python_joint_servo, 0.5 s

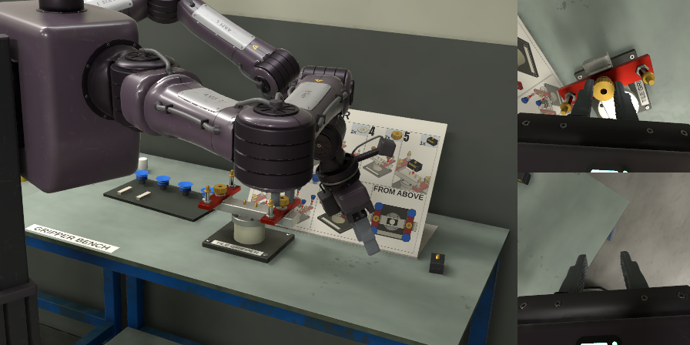R joints 93 96 -92 134 -80 -23 -25, 389 -405 183, 37 -21 -91, -49 -87 0, 44. L joints 108 -10 -125 74 -58 27 -98, 493 -77 123, 0 0 -100, -100 7 0, 26. Torso joints 765. Base. Camera -486 -1145 714, 61 71 -35, 77 -64 3
right.servo_j([1.617, 1.674, -1.606, 2.330, -1.400, -0.401, -0.443])
right.gripper.move(0.044)
left.servo_j([1.890, -0.169, -2.174, 1.294, -1.005, 0.469, -1.705])
left.gripper.move(0.026)
torso.move(0.765)
base.move(0.000, 0.000, 0.000)

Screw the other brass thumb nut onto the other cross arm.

right.servo_j([1.616, 1.673, -1.608, 2.328, -1.397, -0.402, -0.446])
left.servo_j([1.929, -0.199, -2.243, 1.306, -0.922, 0.520, -2.612])
left.gripper.move(0.000)
